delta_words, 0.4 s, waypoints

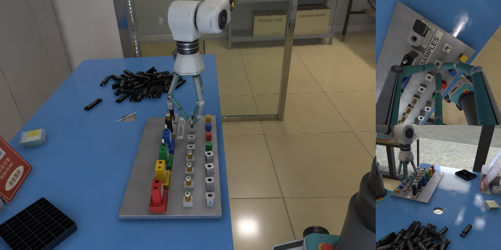R -16 475 790, 0 100 0, 100 0 -4, 19, tips 0 -16 199, 14 8 199, -13 8 200. Base. Camera 538, -3 54 84, 100 6 0

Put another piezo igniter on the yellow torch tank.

R down 22 close 1t500500500i499500500m500500500 B500500500
